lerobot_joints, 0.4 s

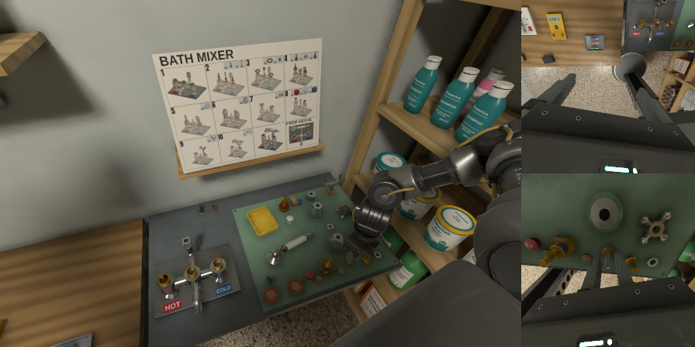R joints 75 70 -123 109 -46 -19 -68, 330 -476 49, 0 0 -100, 20 -98 0, 24. L joints 152 37 -123 123 -71 44 147, 400 270 531, 0 0 -100, -39 -92 0, 110. Torso joints 930. Base. Head -27 43. Camera 124 -38 767, 65 -33 -69, -46 -89 0
{"right_j1.pos": 75.1, "right_j2.pos": 69.5, "right_j3.pos": -123.0, "right_j4.pos": 108.8, "right_j5.pos": -45.9, "right_j6.pos": -18.7, "right_j7.pos": -68.5, "right_grip.pos": 22, "left_j1.pos": 152.3, "left_j2.pos": 36.5, "left_j3.pos": -122.7, "left_j4.pos": 123.1, "left_j5.pos": -71.2, "left_j6.pos": 44.5, "left_j7.pos": 146.7, "left_grip.pos": 100, "t1.pos": 930.0, "forward.pos": 0.0, "left.pos": 0.0, "turn_left.pos": 0.0, "pan.pos": -27.3, "tilt.pos": 43.4}

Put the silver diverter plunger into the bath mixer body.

{"right_j1.pos": 71.9, "right_j2.pos": 69.4, "right_j3.pos": -120.3, "right_j4.pos": 107.8, "right_j5.pos": -45.5, "right_j6.pos": -19.2, "right_j7.pos": -69.4, "right_grip.pos": 22, "left_j1.pos": 152.3, "left_j2.pos": 36.5, "left_j3.pos": -122.8, "left_j4.pos": 123.1, "left_j5.pos": -71.2, "left_j6.pos": 44.6, "left_j7.pos": 146.6, "left_grip.pos": 100, "t1.pos": 929.4, "forward.pos": 0.2, "left.pos": 0.0, "turn_left.pos": 0.0, "pan.pos": -27.1, "tilt.pos": 43.4}
